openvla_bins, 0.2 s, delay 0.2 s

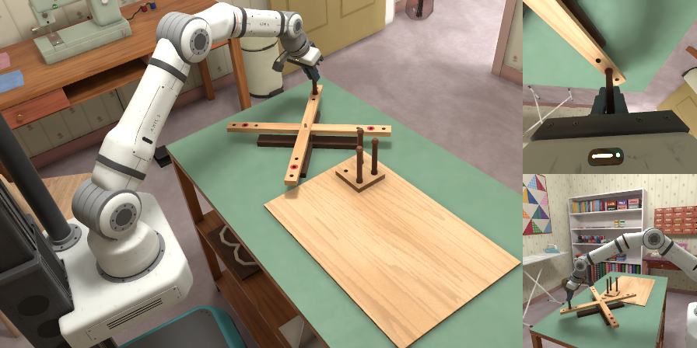R 162 -305 1457, 41 46 79, -70 -39 60, 13. Base. Camera 873, -14 -74 -65

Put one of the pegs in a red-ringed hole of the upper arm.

128 128 128 128 128 128 0 128 128 128
